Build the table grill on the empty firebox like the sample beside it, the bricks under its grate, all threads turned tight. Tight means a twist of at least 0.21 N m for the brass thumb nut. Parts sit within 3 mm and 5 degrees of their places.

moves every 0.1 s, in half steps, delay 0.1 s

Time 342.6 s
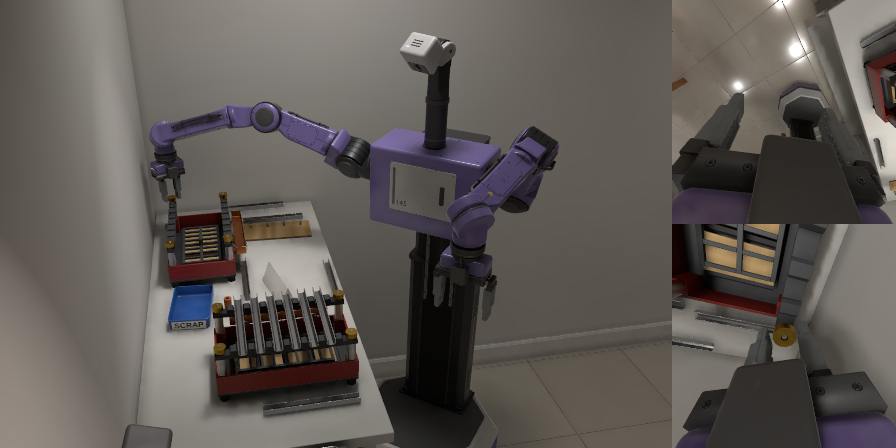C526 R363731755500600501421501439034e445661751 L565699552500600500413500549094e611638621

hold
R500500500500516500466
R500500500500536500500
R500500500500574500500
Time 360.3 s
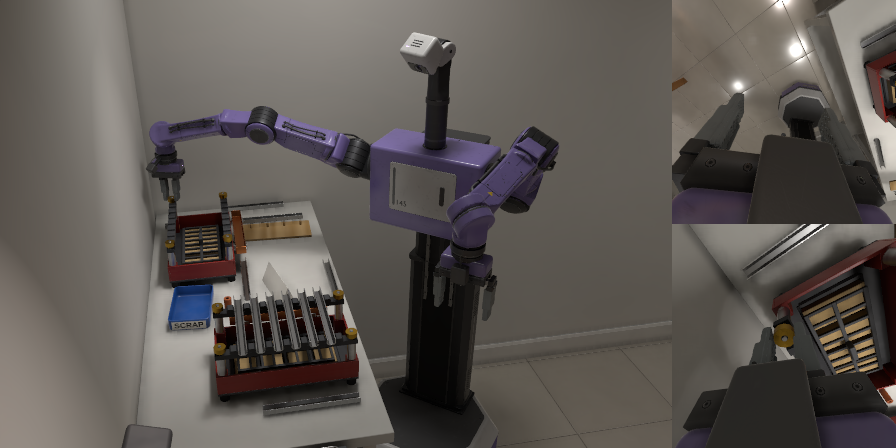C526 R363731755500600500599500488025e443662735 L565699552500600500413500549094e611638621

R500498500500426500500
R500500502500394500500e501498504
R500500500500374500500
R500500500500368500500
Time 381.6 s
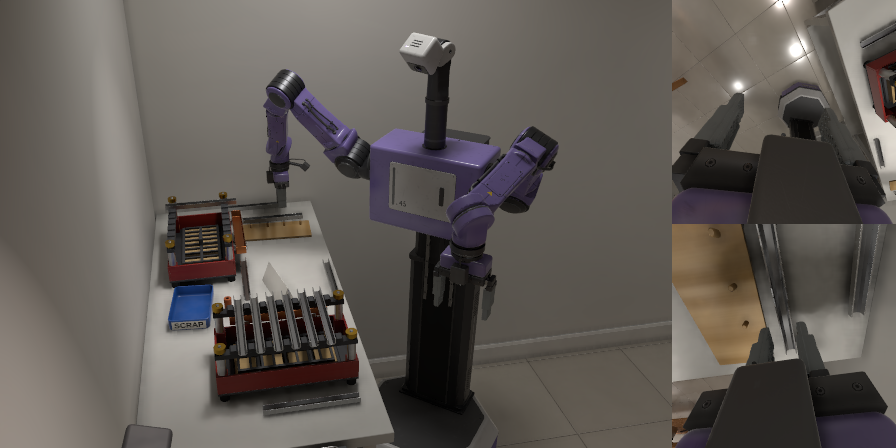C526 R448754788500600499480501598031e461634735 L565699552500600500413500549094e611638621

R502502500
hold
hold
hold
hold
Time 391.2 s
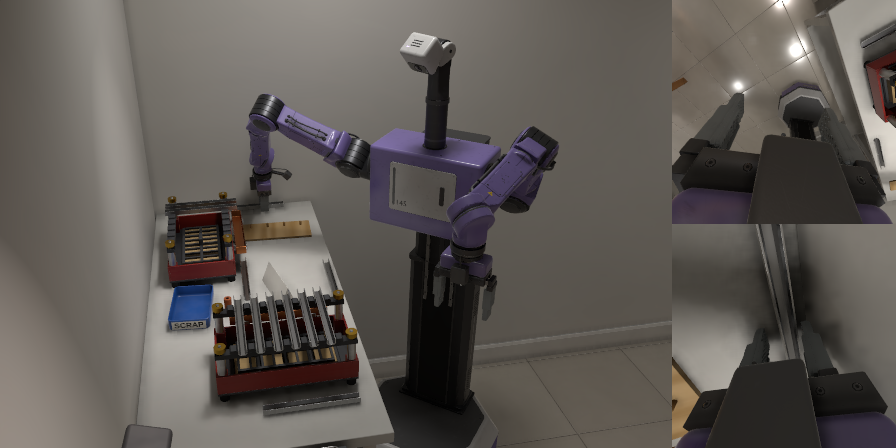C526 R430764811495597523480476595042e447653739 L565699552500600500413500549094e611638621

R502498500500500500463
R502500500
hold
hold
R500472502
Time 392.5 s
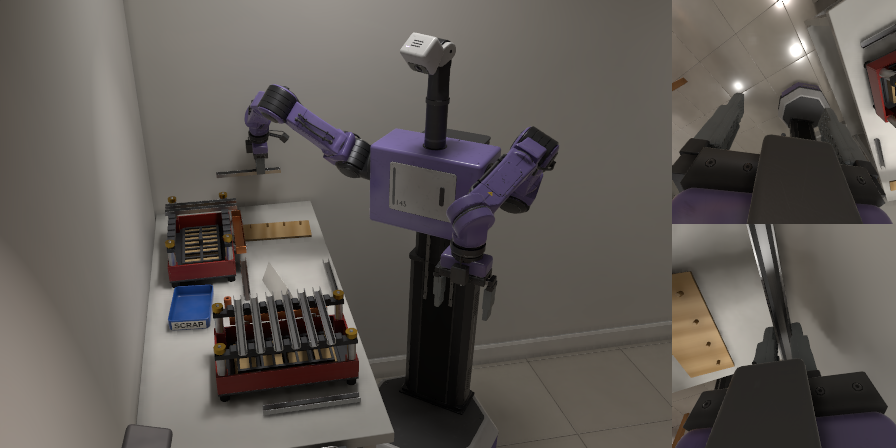C526 R428726807495597522480477595020e456642723 L565699552500600500413500549094e611638621

R456458371489500496500e542488423
R453488357487500497500e537498428
R450500355487500497500e535502437
R450506355485500497500e535502445
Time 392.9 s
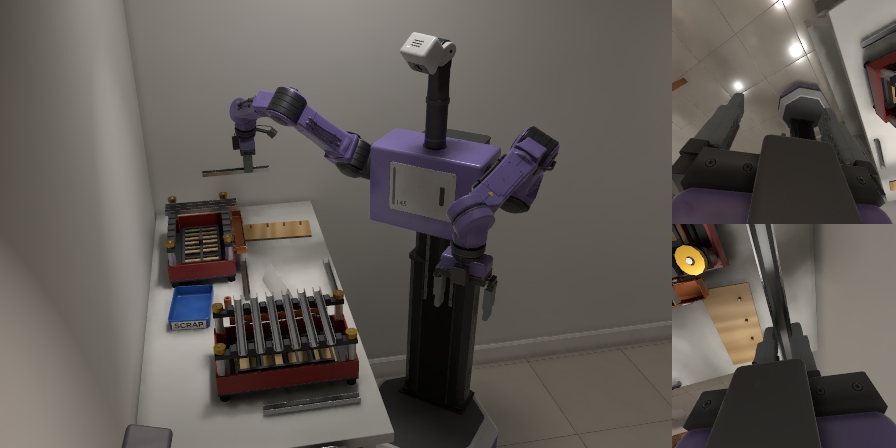C526 R421719784497599517480483596020e464639709 L565699552500600500413500549094e611638621

R450506355485500497500e532504452
R452508353485500497500e529504458
R450506353487500499500e527504465
R450506353487500499500e522504472
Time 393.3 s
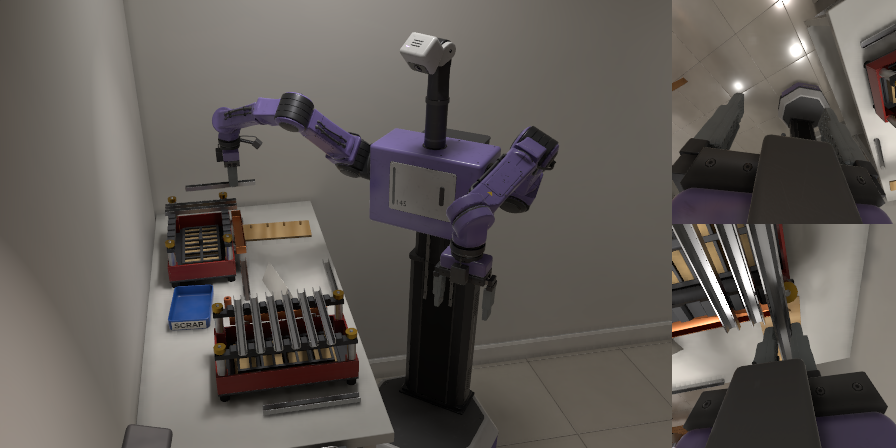C526 R412720758499600509480491598020e470640699 L565699552500600500413500549094e611638621

R451506359487500499500e516504480
R461504382487500499500e509506486
R470502413489500498500
R484502450
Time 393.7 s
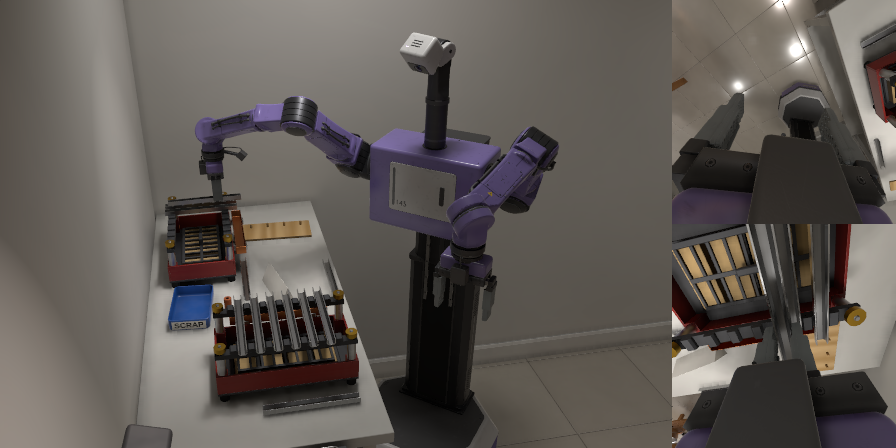C526 R404721734501600502479498598020e473641694 L565699552500600500413500549094e611638621

hold
R499500496
hold
hold
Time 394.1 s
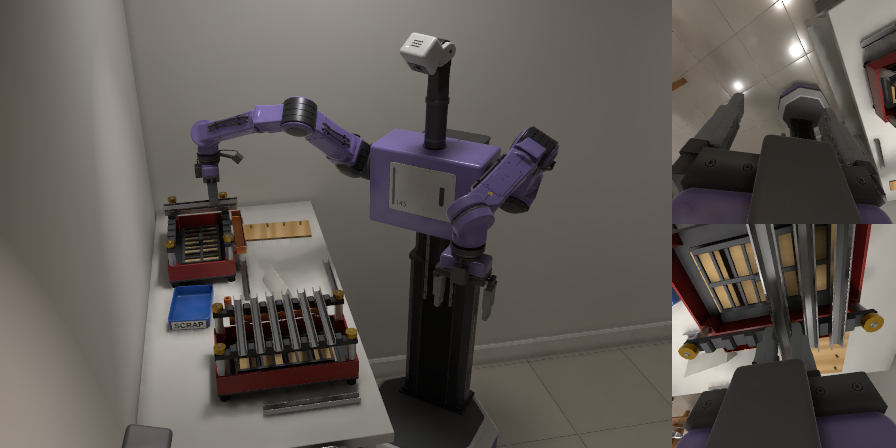C526 R402721730501600500480500598020e473641694 L565699552500600500413500549094e611638621

R500518498
R500534498
R500538498
R500526500
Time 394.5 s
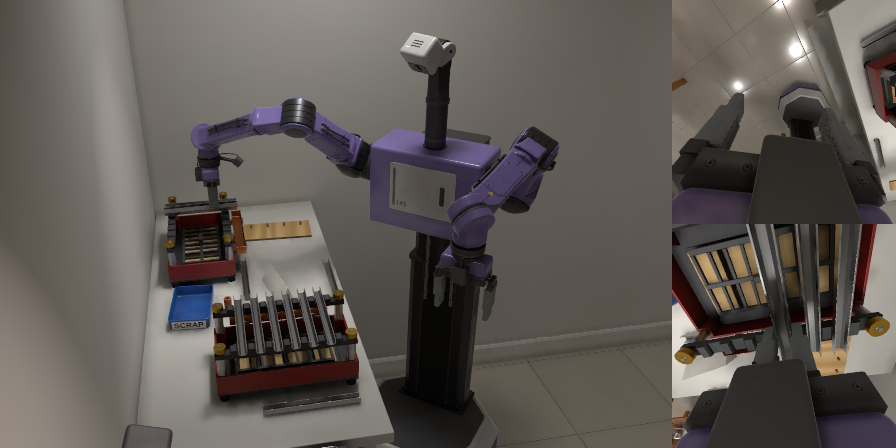C526 R402725730501600500480500598020e472642694 L565699552500600500413500549094e611638621

R500522500
R502522500
R502518500
R500508500500500502500
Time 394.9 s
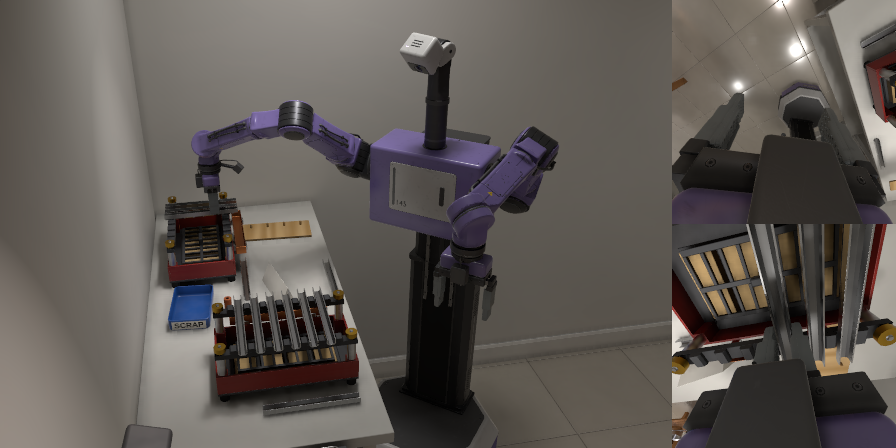C526 R402730730501600500480500598020e471644693 L565699552500600500413500549094e611638621

hold
hold
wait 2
R500500500500500500510
R500500500500500500508e499504496
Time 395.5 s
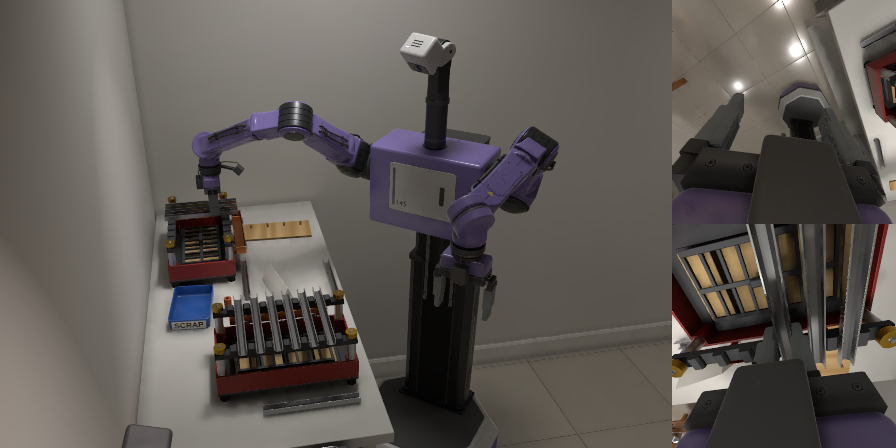C526 R402731730500600500480500598020e470644693 L565699552500600500413500549094e611638621

Re499504496
hold
hold
hold
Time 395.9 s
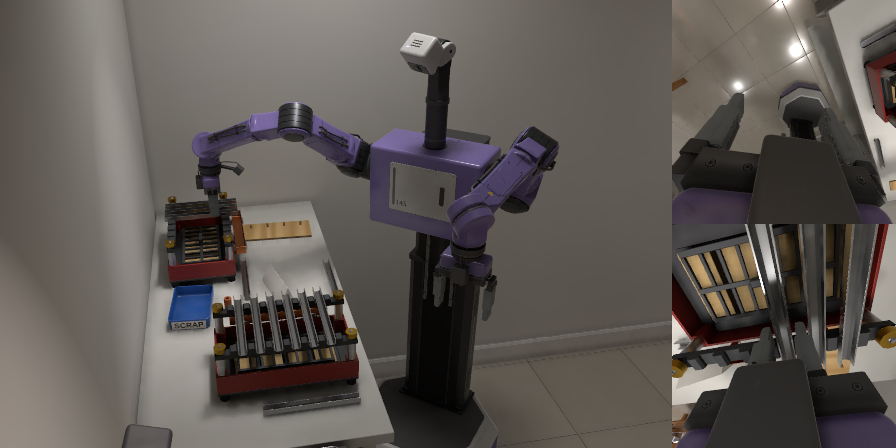C526 R402731730500600500480500598028e470645693 L565699552500600500413500549094e611638621

hold
R500470500
R503440495498504500500
R513410475499522504500e549470491
R528406451499542506503e573474471
R545434418501568512500e594492446
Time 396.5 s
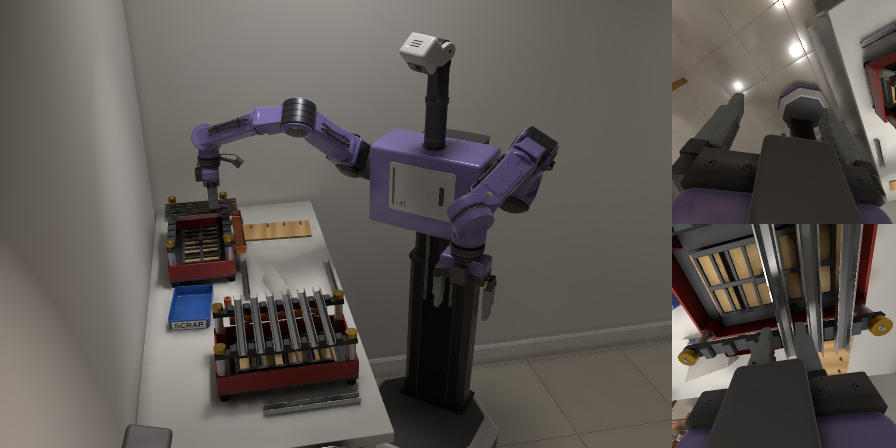C526 R403722729500600499484500599028e474641693 L564699552500600500413500549094e611638621

R551470402501582514500e601504440
R540498425502564510500e576490472
R519504465501534504500e536462523
Re506440562
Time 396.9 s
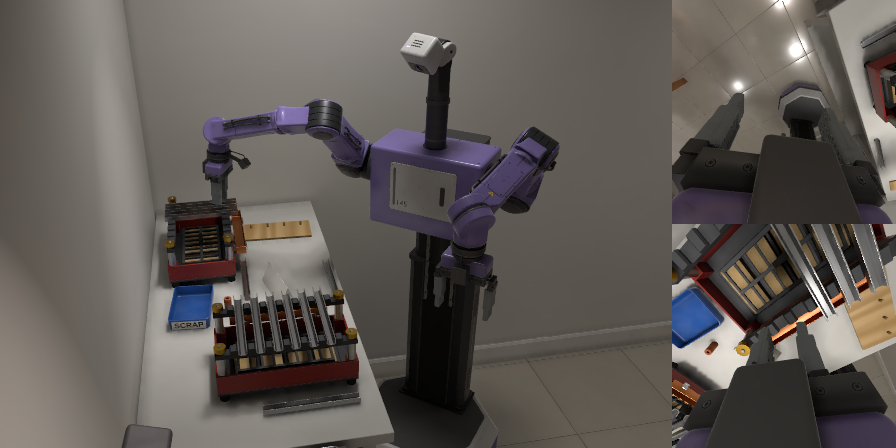C526 R411714713492600503527500596031e491640684 L565700552500600500413500549094e611638621

Re497438577
R498500502e496442581
Re494450583
R509500484500510502500e502462563
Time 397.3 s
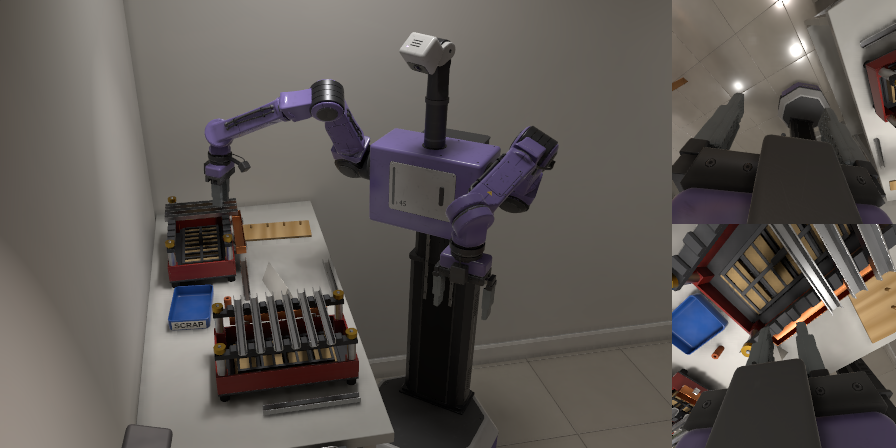C526 R411714713492600503531500595031e492629696 L564699552500600500413500549094e611638621

R527506449504542507500e534492498
R541510427504564509500e556514450
R535508439504554507500e542508468
Re509486523
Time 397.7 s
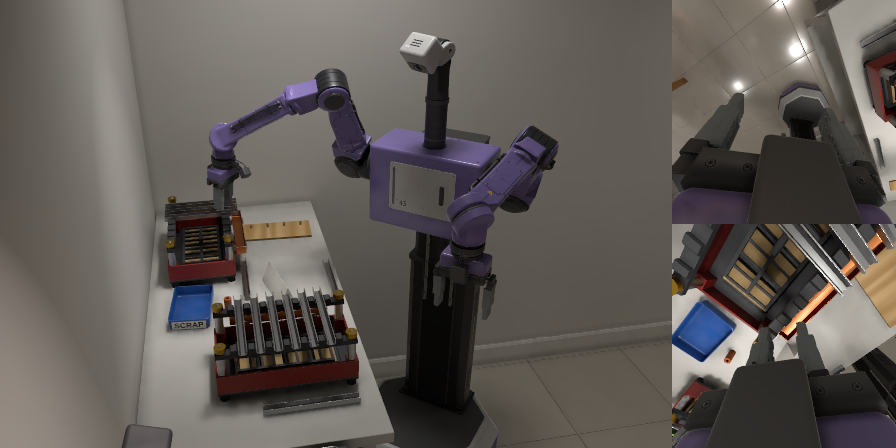C526 R414715706490599506550500587031e497626699 L565699552500600500413500549094e611638621

R503500493e485470561
Re478470573
R507504486502516502503e494484538
R532508443506550507500
